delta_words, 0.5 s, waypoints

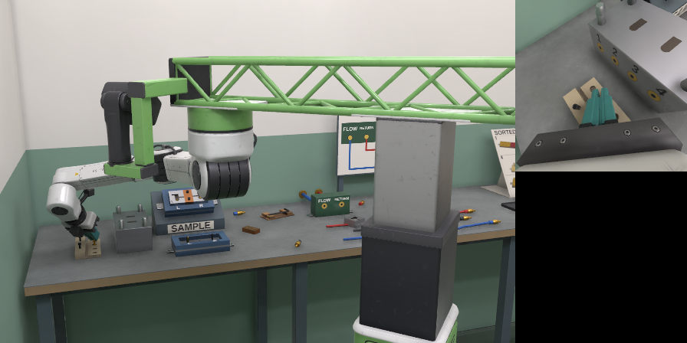R -530 592 1711, 17 71 69, 97 0 -24, 4. Base. Camera 1455, 0 22 98, 100 1 0

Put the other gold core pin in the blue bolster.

R right 10 up 60 near 1 ccw 1 close 4 B500500500
